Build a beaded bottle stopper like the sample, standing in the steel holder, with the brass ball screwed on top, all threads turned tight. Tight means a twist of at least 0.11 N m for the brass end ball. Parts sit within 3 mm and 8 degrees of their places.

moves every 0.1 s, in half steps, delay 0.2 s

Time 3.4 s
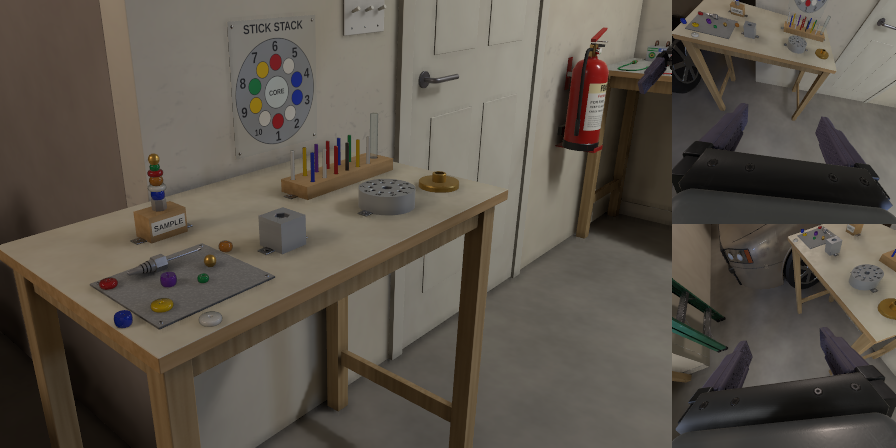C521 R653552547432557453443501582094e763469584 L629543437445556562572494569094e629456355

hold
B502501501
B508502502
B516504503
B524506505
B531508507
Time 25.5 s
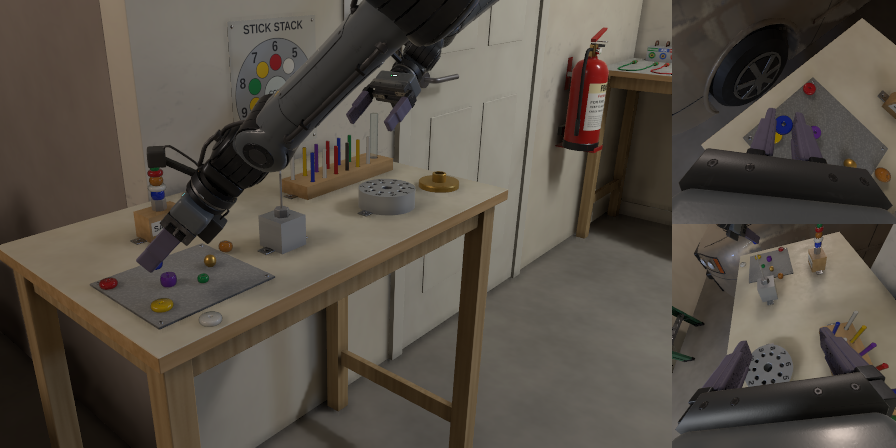C521 R517574581444557440428501569094e616490640 L432595463432573507511501599024e520499409

L556456575500528500500
L559458580500528500500
L558462583500528500500
L560468584502528499500
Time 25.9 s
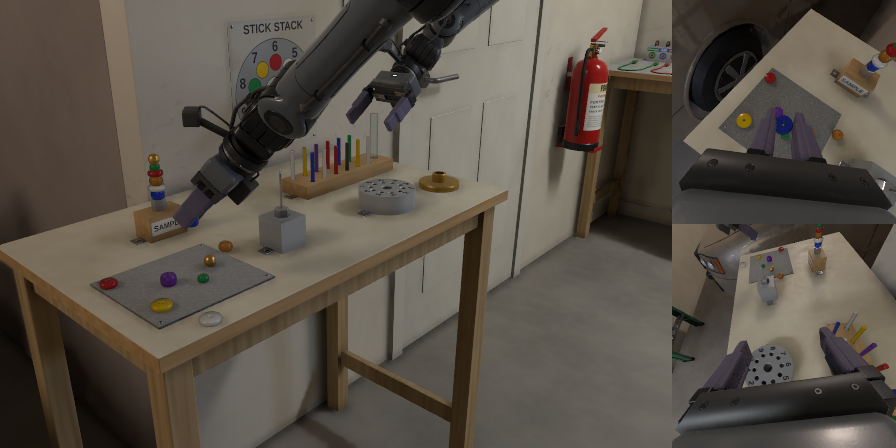C521 R517574581444557440428501569094e616490640 L444585479435573521531500595024e521494404

L560472582502528499500
L559480579500526500500
L556486575500524500500
L558490577502524499500
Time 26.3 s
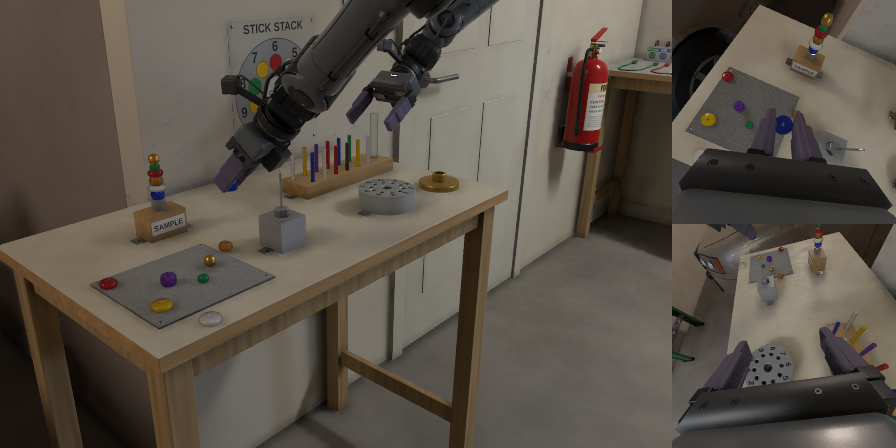C521 R517574581443557440428501569094e616490640 L457577497441573534550500587024e520494405

L558492577500526500500
L548500563500522500500
L531508543500514500500
L516508520500508500500
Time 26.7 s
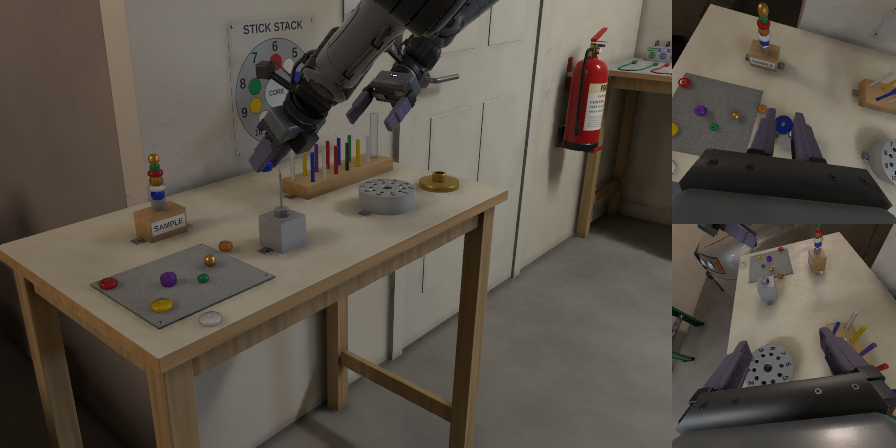C521 R517574581443557440428501569094e616490640 L470575514448573545566500575024e520499409

hold
L500500500
hold
L500502500
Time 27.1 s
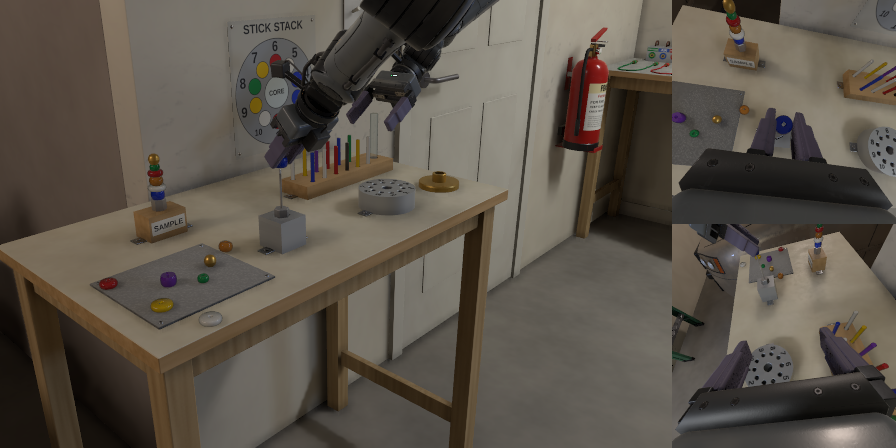C521 R517574581443557440428501569094e616490640 L474576520452573548571500571024e520501412

L500508500
L500518500
L500534500
L500550500
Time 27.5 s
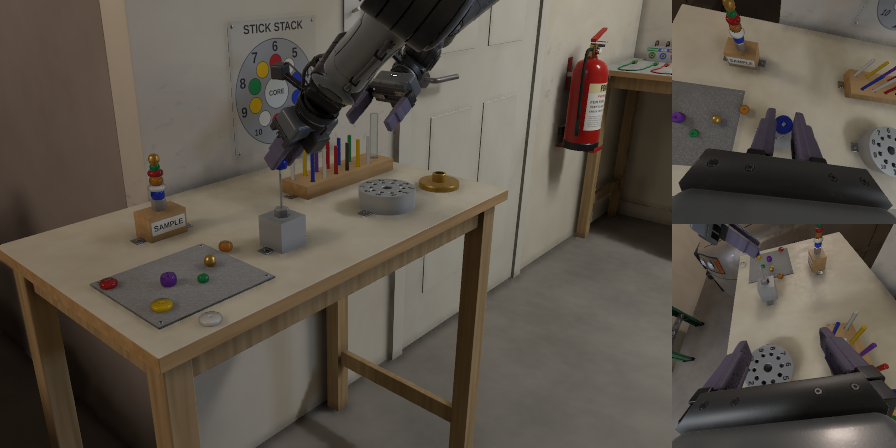C521 R517574581443557440428501569094e616490640 L474577520452573548571500571024e520502412

L500562500
L500566500
L502554499
L502536499
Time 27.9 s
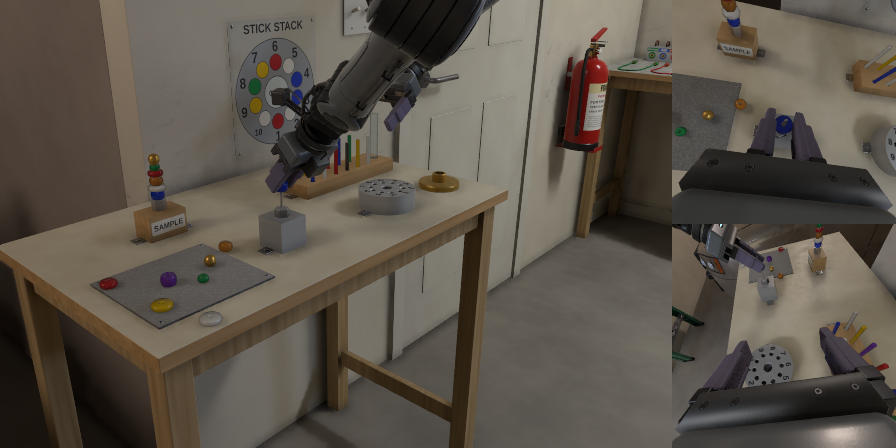C521 R517574581443557440428501569094e616490640 L474589520452573548571500571024e522506416

L500518500
hold
hold
L501502498500500500511
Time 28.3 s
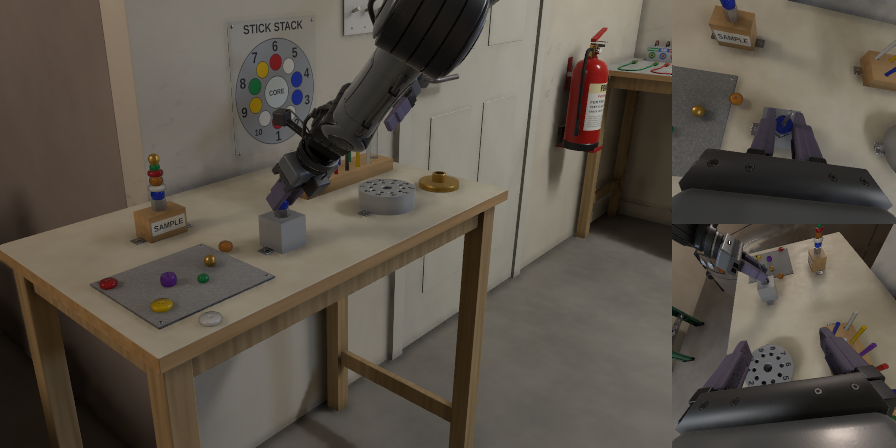C521 R517574581443557440428501569094e616490640 L474595520451573549571500571025e523510419

hold
hold
hold
hold
L500500500
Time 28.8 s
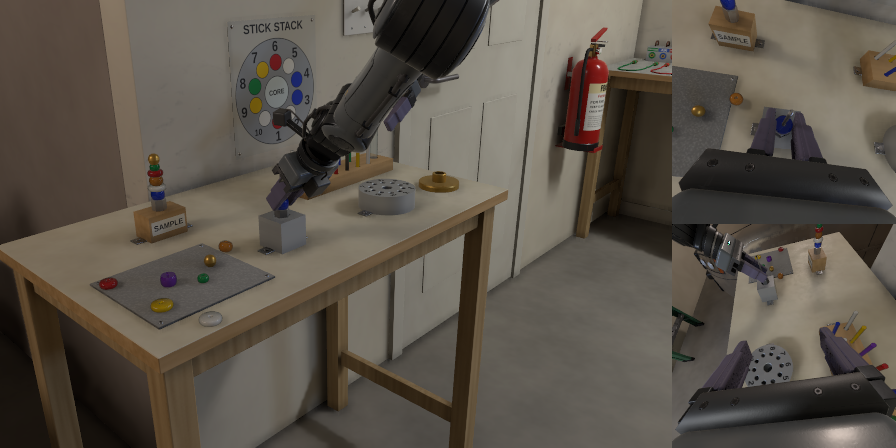C521 R517574581443557440428501569094e616490640 L474595520451572549571500571024e523510419

hold
hold
hold
L517492480
L529486458500496500500
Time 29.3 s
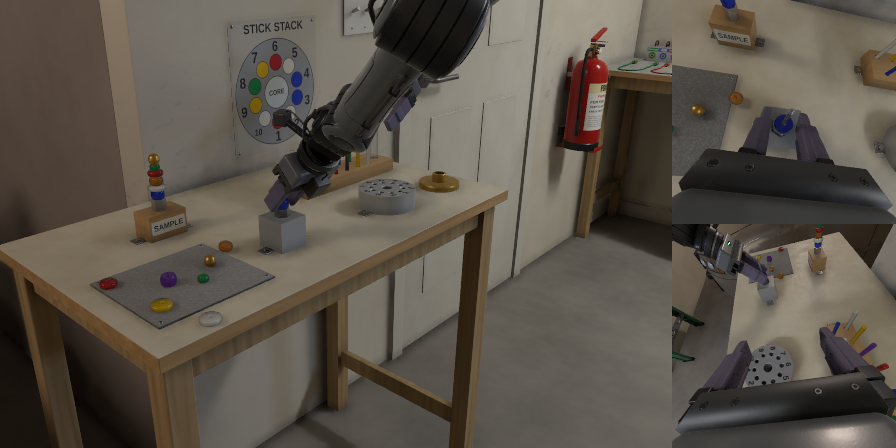C521 R517574581443557440428501569094e616490640 L474596520452573549571500571036e523510419

L513490431499482498500
L488496418499470498512
L471498415499468498500
L467502416499468498500
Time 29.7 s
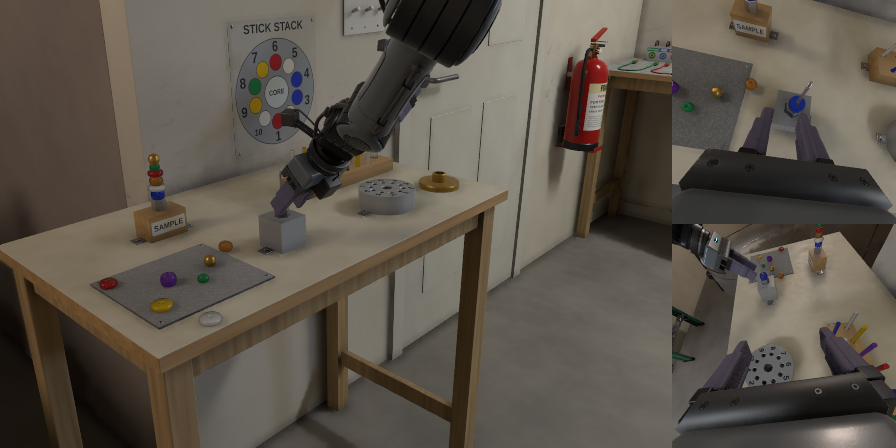C521 R517574581444557440428501569094e616490640 L477593509448573544564500577036e525506412

L464506415498466499500
L463512411498466499500e515490481
L460516408499464498500e514492485
L461520405499462498500
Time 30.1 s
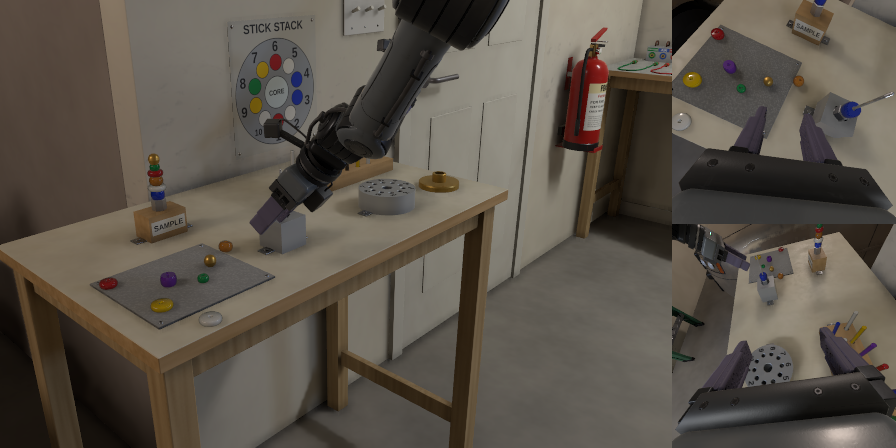C521 R517574581443557440428501569094e616490640 L470594490440574529543500590048e527501406

L462522407499462498500
L464526408499464498500
L465528410498464499500
L466526414498464499500
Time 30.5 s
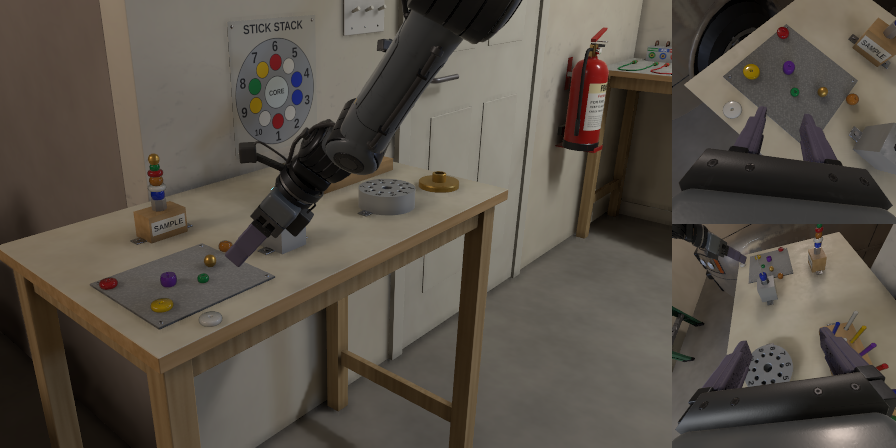C521 R517574581443557440428501569094e616490640 L462599469435576511516499599048e530499403

L473522431499470498500
L483516449499480498500
L490508474500490500500
hold
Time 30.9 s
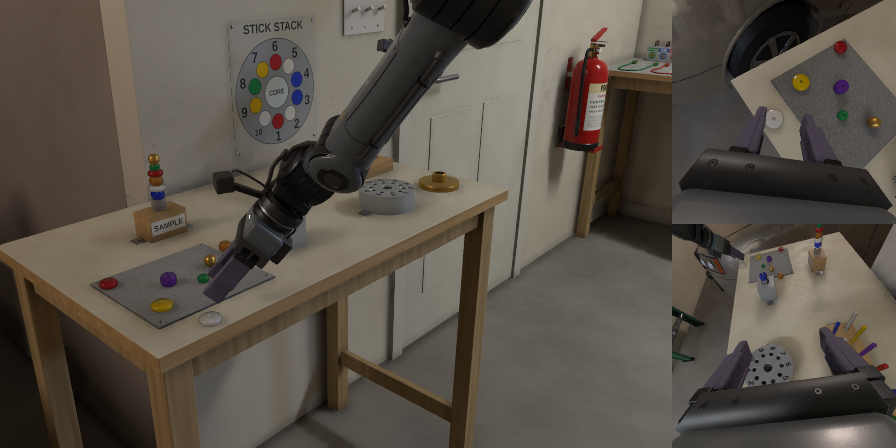C521 R517574581443557440428501569094e616490640 L455604453436576495492500600048e531500403

L500500500
hold
L498502501
L492516500
L488532501
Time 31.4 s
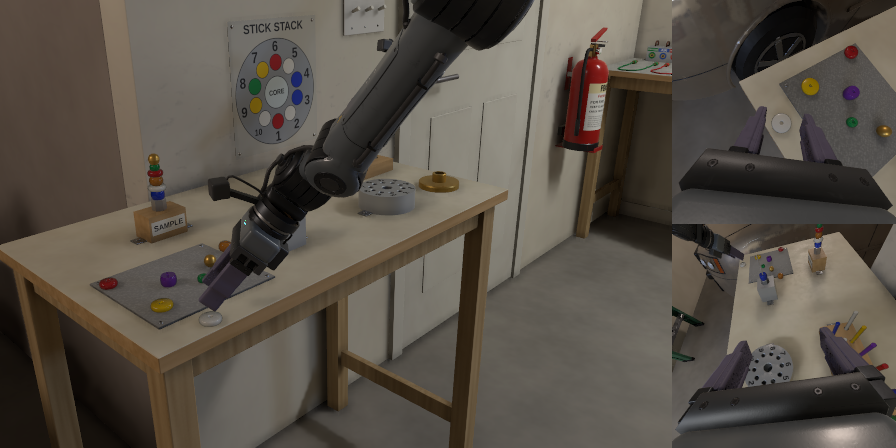C521 R517574581443557440428501569094e616490640 L454605450436576493490500599048e531501404

L492532500
L496524499
L498518499
L498516501
